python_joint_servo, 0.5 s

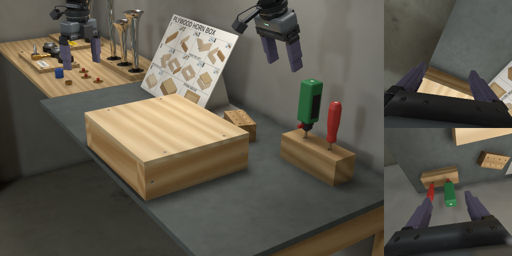R joints 74 60 -96 96 -55 -22 126, 541 -365 293, 34 -3 -94, 10 99 1, 72. L joints 72 43 -115 120 -63 -30 83, 291 194 212, 0 -1 -100, 98 18 0, 94. Torso joints 749. Base. Camera -329 -1126 612, 57 72 -40, 79 -62 0
right.servo_j([1.298, 1.041, -1.667, 1.673, -0.963, -0.385, 2.202])
right.gripper.move(0.072)
left.servo_j([1.250, 0.758, -2.000, 2.100, -1.092, -0.518, 1.449])
left.gripper.move(0.094)
torso.move(0.749)
base.move(0.000, 0.000, 0.000)

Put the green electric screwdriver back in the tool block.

right.servo_j([1.324, 1.103, -1.704, 1.791, -0.971, -0.410, 2.255])
left.servo_j([1.253, 0.758, -1.999, 2.104, -1.097, -0.517, 1.454])
torso.move(0.747)
